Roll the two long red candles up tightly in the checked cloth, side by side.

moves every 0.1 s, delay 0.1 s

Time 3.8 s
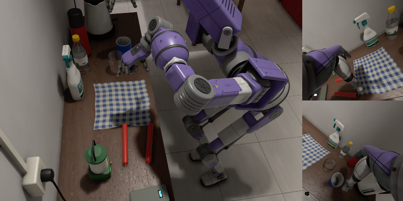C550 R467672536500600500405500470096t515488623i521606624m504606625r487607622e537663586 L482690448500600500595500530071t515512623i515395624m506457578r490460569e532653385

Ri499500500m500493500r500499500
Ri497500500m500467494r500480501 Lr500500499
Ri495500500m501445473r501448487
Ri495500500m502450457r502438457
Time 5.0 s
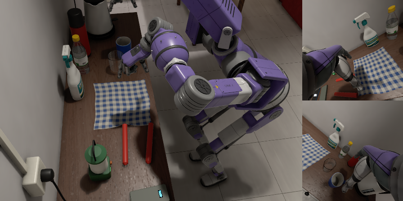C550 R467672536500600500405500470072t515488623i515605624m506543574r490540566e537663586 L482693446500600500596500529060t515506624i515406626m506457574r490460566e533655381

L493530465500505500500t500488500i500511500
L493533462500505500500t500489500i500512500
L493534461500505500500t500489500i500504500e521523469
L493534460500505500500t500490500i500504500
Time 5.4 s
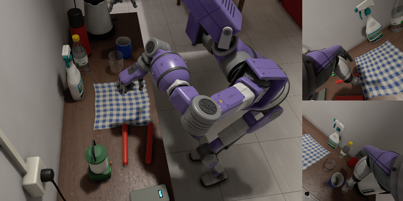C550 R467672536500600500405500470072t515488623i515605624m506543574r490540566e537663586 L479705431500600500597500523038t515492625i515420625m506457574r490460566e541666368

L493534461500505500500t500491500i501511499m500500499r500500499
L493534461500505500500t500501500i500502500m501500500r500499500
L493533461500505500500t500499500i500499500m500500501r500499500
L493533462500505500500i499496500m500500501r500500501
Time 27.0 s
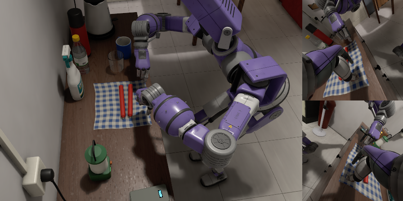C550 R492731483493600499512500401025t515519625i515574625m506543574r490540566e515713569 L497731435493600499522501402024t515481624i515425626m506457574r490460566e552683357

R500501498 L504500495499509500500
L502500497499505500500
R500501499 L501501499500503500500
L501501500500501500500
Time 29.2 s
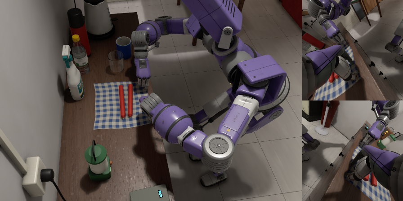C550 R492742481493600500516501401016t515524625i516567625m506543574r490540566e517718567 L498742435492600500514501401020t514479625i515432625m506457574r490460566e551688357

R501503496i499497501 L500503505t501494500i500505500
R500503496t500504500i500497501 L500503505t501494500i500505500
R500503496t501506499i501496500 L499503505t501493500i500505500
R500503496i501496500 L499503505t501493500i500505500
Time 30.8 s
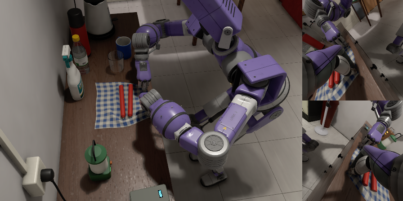C550 R493742477493600500516502401000t514537626i517550625m506543573r490540565e515720564 L497742440493600500514501401000t514464626i517449625m506457574r490460566e549688359

Rm500500497r500500497 Lt502485495i502512496m500500497r500500497
Rm500500497r500500497 Lt503482493i503516494
Rm500500497 Lm500500497r500500497
R499501500m500500497r500500497 L499502500500500499500i503515494m500500497r500500497
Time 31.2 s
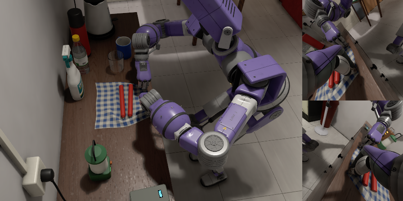C550 R493742477493600500516501401000t514537626i517550625m506543570r490540561e515720564 L497742440492600500514501401000t514463625i517450625m506457571r490460563e549689359

R496495500500501498500m500500497r500501497 L496496499500500497500m500500497
R492489501500501495500m500500497 L493489498501499496500m500500497r500500497
R489485501500502494500m500500497r500501498 L490485497502498495500m500500497r500499497
R487485500500503493500m500500497r500501498 L488485497502498493500m500500497
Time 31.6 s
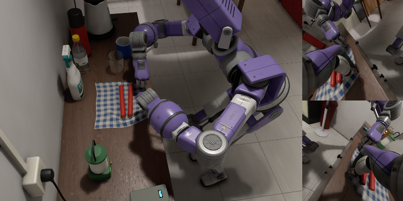C550 R490738477498600500515501401000t514537626i517550625m506543565r490541558e512719562 L495738439498600501515501401000t514464625i517450625m506456567r490459559e547688360

R482485499500505490500m500501498 L483485497502497489500m500500497r500499498
R477484498500506486500r500501499 L477485497502496486500m500500497r500499498
R472486497500506484500m500501499r500501499 L472486497503495485500m500499498
R469490497501506484500r500501499 L469489497503495485500r500499499
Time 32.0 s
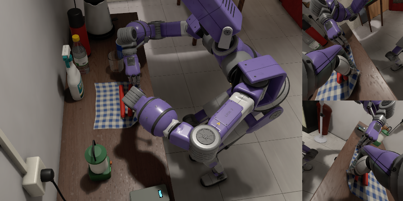C550 R482732476517599500507499400000t514537626i517550625m506544563r490542556e505717555 L487732438516599505521502402000t514464625i517450625m506456564r490458556e539687367

R468495497501506485500 L468495496502496485500m500499499r500499499e475500528
R468500497500505487500 L469500496502496486500e474500531
R473504497500504490500 L473504497502497490500e478502529
R478505498501504492500 L478506497501498493500
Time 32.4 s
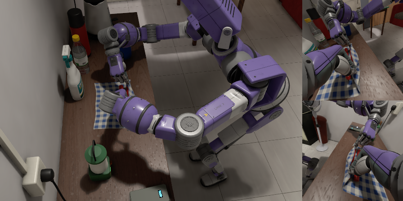C550 R470731475537593499499499400000t514537626i517550625m506545563r490543556e499716545 L475731436535593511526501403000t514464625i517450625m506455563r490457555e529687379

R481507498501503494500 L481508497501498495500
R481509498500502496500 L481509497501498495500
R482510498500502497500 L482510498500498496500
R485509499500502497500 L485509498500499497500
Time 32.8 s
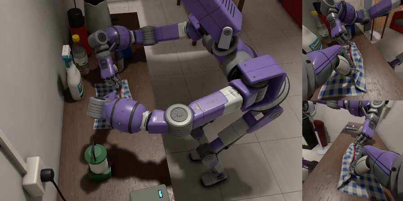C550 R462734474544590498496500400000t514537626i517550625m506545563r490543556e496715539 L467734435542590513529501404000t514464625i517450625m506455563r490457555e522690391

R492505500500501498500 L492505499500499498500
R497502500
hold
hold
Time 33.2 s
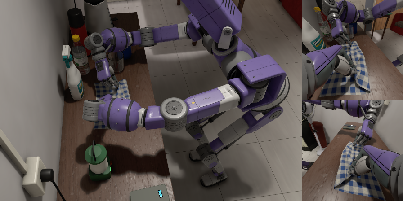C550 R460736473546589498495500400000t514537626i517550625m506545563r490543556e495714537 L465736435544589514529500404000t514464625i517450625m506455563r490457555e520690395

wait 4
R499500500
hold
R500500500
hold
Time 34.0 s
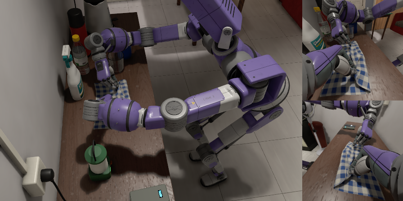C550 R460736474545589498495500400000t514537626i517550625m506545563r490543556e495714537 L465736435543589514529500404000t514464625i517450625m506455563r490457555e520690395

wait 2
R498500502t503519493i503485494 L499500497t503482494i503514494
R497500504t502508496i501497498m500499503r500499503 L498500495t502492497i501503498m500501503r500501503
R496500505t501492499i498516501m500499506r500499506 L497500494t502508499i499485501m500501506r500501505
R496499506t501483499i498523501m500498508r500498509 L497500494t501517499i498476500m500502509r500504508
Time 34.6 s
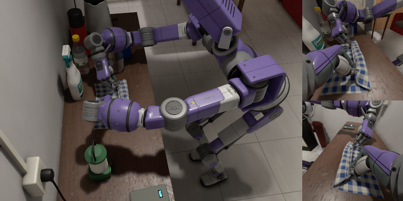C550 R459736475545589498495500400000t514536625i517550625m506544564r490542557e495714537 L465736434543589514530500404000t514463625i517448625m506456564r490458557e520690396

R495499505t501481500i498527500m500499508r500498507 L497499494t501520500i498477500m500500504r500502507
R495499504500500502500t500488500i499514499m500500505 L496499495500500502500t500512500i499488499m500500502r500501505
R492498503500500507500t500496500i500504499r500500502 L493498495499500507500t500504500i500497500m500500502
R489497504499500512500m500501501 L490496494498500512500m500500504
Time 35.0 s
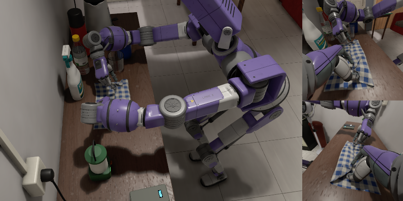C550 R457735477544590498495500400025t515519625i515576626m506543573r490540565e495713538 L463735431542590514530501404025t515481624i515425625m506457570r490460565e520689397

R486495503499500516500 L486495494497500516500
R483495502499500518500 L483495494497500518500
R477494500501500522500 L477495495494500521500e506490486
R474494497503500524500 L474494496492500522500e505488489
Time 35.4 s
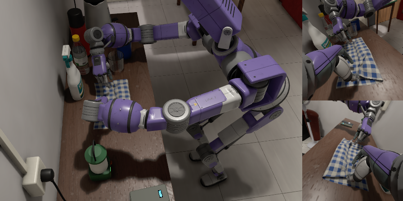C550 R449734478521598496495497400025t515519625i515575625m506544574r490541566e495711540 L456734429519598509529503404025t515481624i515425626m506457574r490460566e522687390

R478495497503500521500 L476494497492500520500
R483496498503501516500 L481497497494499515500
R489497499502501510500 L488498499497499510500
R493499499501500506500 L494499499498500506500
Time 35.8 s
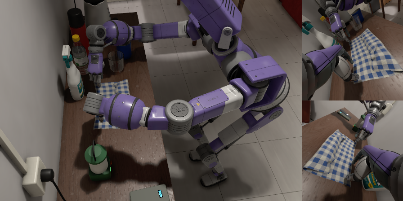C550 R439732477493600500495500400025t515519625i515575625m506544574r490541566e495710541 L445732427493600498529500404025t515481624i515425626m506457574r490460566e524684387

L497500499
hold
L500500501
hold
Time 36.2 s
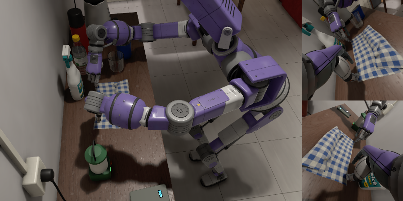C550 R438731476490599501495500400025t515519625i515575625m506544574r490541566e495710541 L444732427490599497529500404025t515481624i515425626m506457574r490460566e524684387

R500501500 L500501500
R499507500500498500500 L498505500500503500500
R498515501500496500500 L497511502500506500500
R498519501500496500500 L496516503500508500500
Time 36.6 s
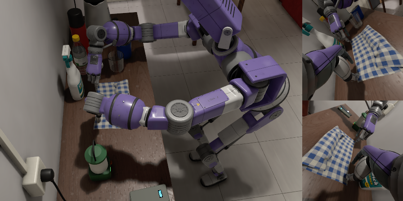C550 R438734477490599501498500400025t515519625i515575625m506544574r490541566e495711541 L443734427490599497525500403025t515481624i515425626m506457574r490460566e522685389

R498520500500497500500 L497518502500507500500
R499515500 L498517501500504500500
R500511500 L499514500
R500508500 L500511500
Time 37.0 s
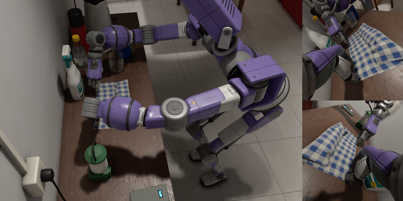C550 R437741477490599500500500400025t515519625i515575625m506544574r490541566e496714540 L442741428490599498518500402025t515481624i515425626m506457574r490460566e520689394

R500507500 L500508500
L500504500
Rt500501500
hold
hold
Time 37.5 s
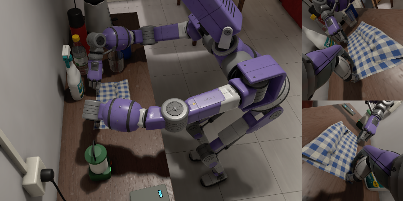C550 R437742477489599500500500400025t515519625i515574625m506544574r490541566e496714540 L442742428489599498518501402025t515481624i515426625m506457574r490460566e521690394

R500503498t500506500i500496500 L499504501t500495500i500505500
R500503496 L499504503
R499504494i500496500 L499504505i500505500
R499504495t501506500i500496500 L499504505t500496500i500505500
R500504495i500496501 L499505505t501496500i500505500
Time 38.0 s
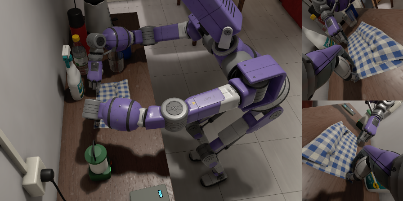C550 R437742475489599500500500400020t514522625i515571625m506544574r490541566e496714539 L442742429489599498518500402019t515478624i515430625m506457574r490460566e520690395

R500504495t501506499i500496500 L499505505t501495500i500505500
R500504495t501507499i500496500 L499504504t501494500i500504500
R500504496i500496500 L499504504i500504500
R500504496t501504500 L499505505t500493499i500504500
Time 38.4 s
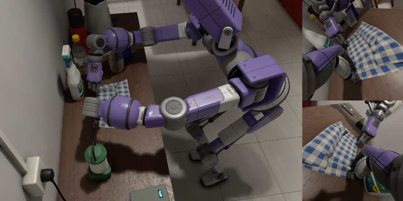C550 R437742473489599500500500400010t514528624i515563625m506544574r490541566e496714538 L442742431489599498519500402015t514477625i515437625m506457574r490460566e520690397

R500504496t500503500i500497500 L499504505t500492499i500504500
R500505495t500503500i500497500 L499504505i501504500
R500505495t500504500i500497501 L499504505t501494500i500503501
R500504495t501505500i500497501 L499504505t501495500i500503501
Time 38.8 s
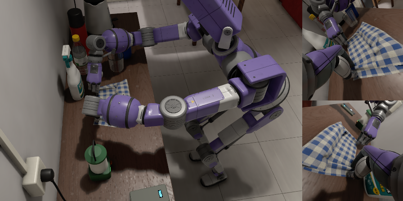C550 R437742472489599500500500400006t514530624i516558625m506544574r490541566e495714537 L442742432489599498519500402006t514472624i516444625m506457574r490460566e519690398

Rt501506500i500497501 L499505504t501494500i500503501
R500504498t501505500i500497500 L499505503t501493500i500504500
Rt501505500i501496500 Lt501492499i501505499
Rt501505500i501496500 L500504501t501491499
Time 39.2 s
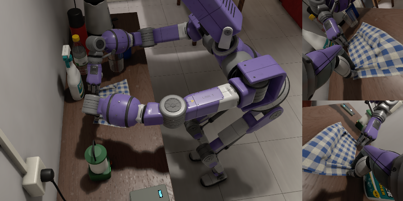C550 R437742470489599500500500400000t514535624i516553625m506544574r490541566e495714536 L441742433489599498519500402002t514470625i516448626m506457574r490460566e519690399

R499505500t501506500i501496499 Lt501490499
Rt501507500i500496499
Rt501506498i500497499 Lt501491499
R500505499t501512496i501491497m500500499r500500498 L499505501t502490499
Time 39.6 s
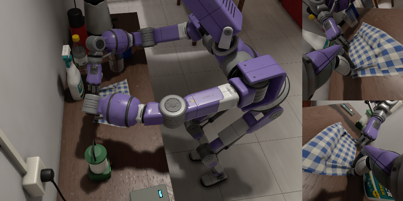C550 R437742470489599500500500400000t514537626i517551626m506544574r490541566e495714536 L441742434489599498519500402000t513466626i517451625m506457574r490460566e519690398

Rt502517494i503485494m500500497r500500497 Lt501489499
Rt502519493i503484493 Lt502491498i500502499
Rm500500497r500500497 Lt502487496i501508497m500500499r500499499
Rm500500497r500500497 Lt502482493i502514494m500500497r500500497
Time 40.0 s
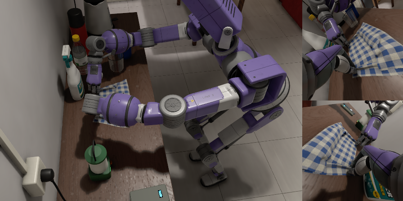C550 R437742470489599500500500400000t514538625i518550625m506544571r490541563e495714536 L441742434489599498519500402000t514464627i517450625m506457574r490460566e519690399

R499504500m500500497 Lt503476492i503517493r500500497
R499502500m500500497r500500497 L500503499m500500497r500500497
R501495501500500501500m500500497 L502496498501501501500m500500497r500500497
R503487502500500502500m500500497r500501497 L505488498500501502500m500500497r500500497
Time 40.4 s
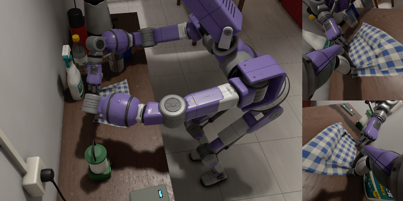C550 R437742470489599500500500400000t513538625i517551625m506544567r490541560e495714536 L441742434489599498518500402000t514464626i517451625m506457571r490460562e520690397

R506481503500499503500m500500497r500501497 L508481499500500503500m500500497r500499497
R511478503500498505500t503517494i502485494m500500497 L512478500500500505500t502478493i502515494m500500497r500499497
R518474503499498509500t503512496i501489496m500501498r500501498 L519474501499501509500t502482495i501511496m500500497r500499497
R527471504499498512500t503509497i501492497r500501500 L528470502498501512500t502485496i501508497m500500497r500499498e527483454
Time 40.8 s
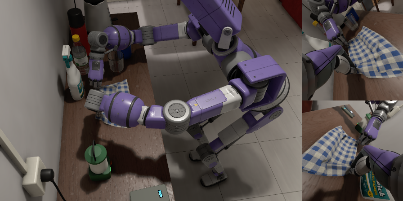C550 R441734471483599500502500400000t513538625i517551625m506544564r490542556e496713542 L445734433483598497518500402000t514464626i518451625m506456567r490459558e525686385

R536472504499497513500t503511497i501491497m500501501 L537472504498502513500i501509497m500499498e531482455
R542478505499496513500t503513496i502490496m500500501 L543479505498502513500t502483495i502511496r500499500e533486459
R545488505499496513500t503514496i502488496 L546489506499502513500t502482494i502512495m500499499e534491463
R547497506499497513500t504516495i503487495m500500499r500501499 L548497506499502513500t502480494i502514494r500499500
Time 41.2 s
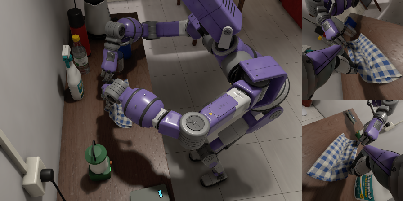C550 R455723473464593497506499400000t513537625i517551625m506545564r490543557e503713555 L460723435463593494516500401000t514463626i517450625m506456564r490458557e539680367

R547509505499497513500t504517494i503485494 L548509506498502512500t502479493i502516493r500499499
R543519505500497512500t503518494i501484494 L545519506498502511500t503478493i503518493m500500499
R535527504500497509500 L537528505499502509500
R526530503500498506500t504514495i494489495 L527530503499502506500
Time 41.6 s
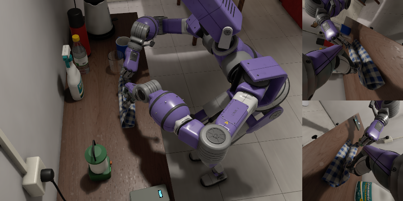C550 R473727476447584494510500401000t511544623i525545624m506545563r490544556e515716567 L479727437447585493514500401000t513463626i517450625m506455563r490457556e551683357

R515527501500499503500 L515526502500501503500
R507523501500499501500 L508523501500501501500t503479493i503517493
R502519500t507510497 L502520501t502483495i502513495e500508500
R500515500t507505499i495496498 L499516500t503486496i502510496e499506501
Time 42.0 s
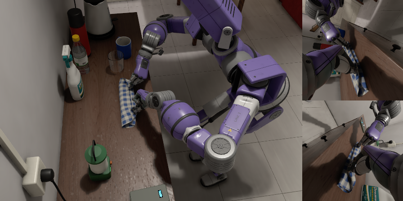C550 R479737476443582493512500401000t509547622i524543623m506545563r490544556e521717571 L484737438443582493512500401000t513463626i517450625m506455563r490457556e554688356

R499509500t506502500i494499499r500499501 L499508500m500500501r500501501e499503501
Rm500500501 Lm500500502e500501500
Ri499495498m500500502r500499502 Lt502487496r500501502
hold
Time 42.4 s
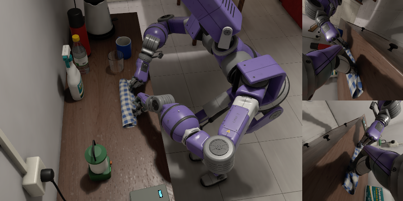C550 R479741476443582493512500401000t504545622i518545624m506545563r490543556e522719571 L484741438443582493512500401000t513462626i517448626m506455564r490458557e553690356

Ri501497499 Li501510496
R501500503t511498502i499503501m500499503r500499502 L501500498t501500499i499498500m500501503r500501502
R502500505t511487503i498515503m500499506r500499505 L503500496t501522501i498475503m500501507r500501505
R503499506t511480502i497527503m500499508r500498507 L504500495t502537499i499462501m500501508r500501506
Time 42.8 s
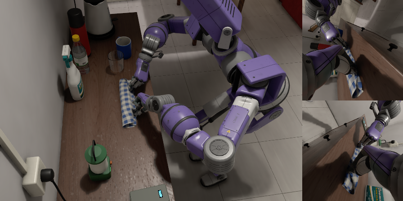C550 R479741477443582493512500401000t505542623i518546624m506544568r490541560e523718572 L485741437443582493512500401002t514466626i516442627m506456568r490459560e554690356

R503499505t511480502i497525501m500500506r500499506 L504500495t501535499i499466499r500501506
R503500505m500500504 L504500495i500480497
R504500505500500499500t501496500i500504499 L504499496m500500502
R507498506501500493500 L507498496500500495500t500502499m500500501
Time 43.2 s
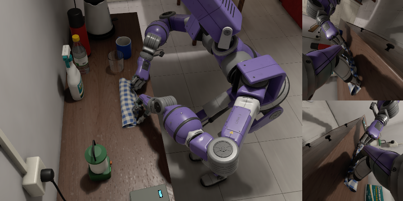C550 R481741479444582493512500401019t516524624i515571625m506544574r490540566e524715575 L487741435444582493512500401053t515500625i515407626m506457574r490460566e557689354

R510495508501500487500t499501500i500499500 L510496496501499489500
R511492510501500485500 L509493496503495486500
R510488513502500485500 L506489497504491485500
R507479520502500485500 L500486498505484488500e497489501
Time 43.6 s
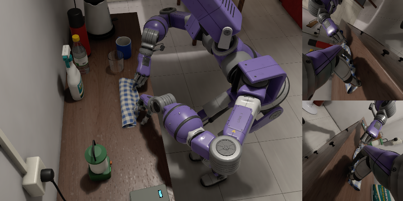C550 R486738484461592495512500401017t515524624i515570625m506544574r490540566e523710577 L491738434460591494519501402054t515500624i515406625m506457574r490460566e557686354

R504471527502500485500 L495485500506477492500e496491502
R503468529502500485500 L492486501506474495500e494495504
R503468529502500486500 L489485501506474496500e492496505
R503471526501500487500 L487486504506474496500
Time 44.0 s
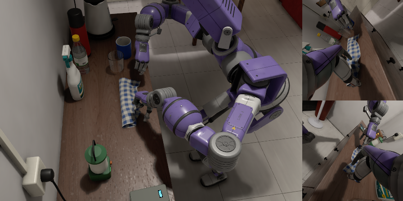C550 R488725496481598498512500401017t515524624i515570625m506544574r490540566e525698582 L488732434472595490552506415054t515500624i515406625m506457574r490460566e554683355

R502476522501500489500 L487489508506473496500
R501485515501500493500 L487495513506473495500
R500493508501500496500 L486499516506474495500
R500497503 L485502520506474496500
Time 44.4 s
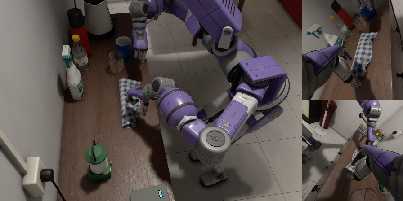C550 R489718503493600499512500401017t515524624i515570625m506544574r490540566e526694583 L483729439483598490581508442054t515500624i515406625m506457574r490460566e545683362

L484504522506474496500e469503529
L484504524506474496500e469502532
L484504524506474495500e470502535
L484504523506474495500
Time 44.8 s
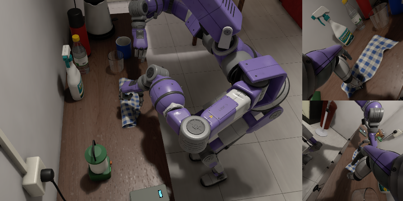C550 R489718503493600500512500401017t515524624i515570625m506544574r490540566e526694583 L476731448493600494597505478054t515500624i515406625m506457574r490460566e532685375

L484504521505475496500
L488503517504480497500
L492503513503486498500
R500500500 L495502507502491499500
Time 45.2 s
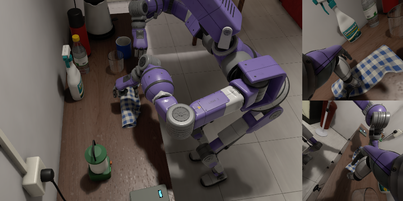C550 R489718503493600499512500401017t515524624i515570625m506544574r490540566e526694583 L471732455499600499600501505054t515500624i515406625m506457574r490460566e525686385

L497501504501495499500
L499500502500498500500
hold
hold
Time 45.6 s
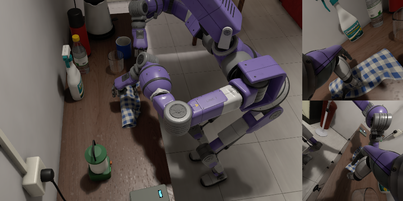C550 R489718503493600499512500401017t515524624i515570625m506544574r490540566e526694583 L470733457500600500599500512054t515500624i515406625m506457574r490460566e523687389

hold
L500509500t500494500i500506500
L500518500t500489500i500511500
L500521500t500488500i500512500
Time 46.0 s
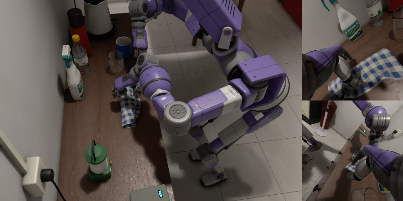C550 R489718503493600499512500401017t515524624i515570625m506544574r490540566e526694583 L470735457500600500599500512049t515497624i515410625m506457574r490460566e523688389

L500518499t500488500i500512500e501507499
L500511500t500489500i500512500
Lt500490500i500505500
Li500505500
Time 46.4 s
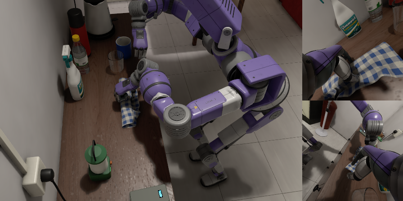C550 R489718503493600499512500401017t515524624i515570625m506544574r490540566e526694583 L470741457500600500599500512028t515484625i515425626m506457574r490460566e523691389

Lt501498499i501506499
Lt501492499i501513498m500500497r500500497
Lt502486497i502518496
Lt501485498m500500497r500500497
Lm500500497r500500497
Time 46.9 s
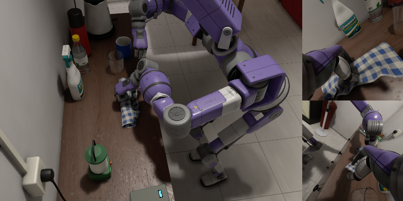C550 R489718503493600499512500401017t515524624i515570625m506544574r490540566e526694583 L470741457500600500599500512028t515484624i515426625m506457571r490460563e523691389

Lm500500497
Lm500500497r500500497
Lm500500497r500499497
Lm500500497
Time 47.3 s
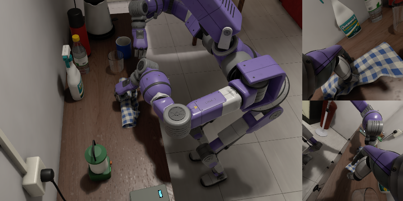C550 R489718503493600499512500401017t515524624i515570625m506544574r490540566e526694583 L470741457500600500599500512028t515484624i515426625m506457567r490459559e523691389

Lm500500497r500499498
Lm500500497r500499498
L500499500m500499498
L499493499r500499499
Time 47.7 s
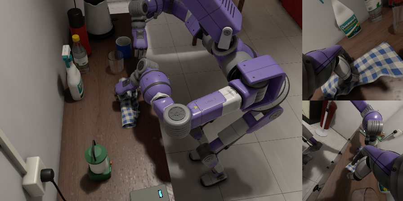C550 R489718503493600499512500401017t515524624i515570625m506544574r490540566e526694583 L470741457500600500599500512028t515484624i515426625m506456564r490458557e523691389

L497487499500500501500m500499499r500499499
L495486499500500505500
L494488500499500510500
L491488499498500514500
